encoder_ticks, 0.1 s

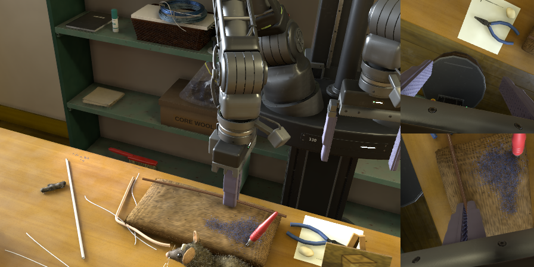R joints 14 24 17 96 -30 65 117, 525 -244 953, 0 0 -100, 98 -18 0, 4. L joints -48 29 -17 90 -9 73 35, 462 -22 1041, 0 0 -100, 0 -100 0, 110. Torso joints 539. Camera 1168 -187 1526, -82 -15 -56, -20 98 3
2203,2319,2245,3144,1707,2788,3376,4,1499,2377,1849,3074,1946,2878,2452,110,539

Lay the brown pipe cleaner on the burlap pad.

2203,2320,2245,3143,1708,2789,3375,16,1499,2377,1849,3074,1946,2878,2452,110,539
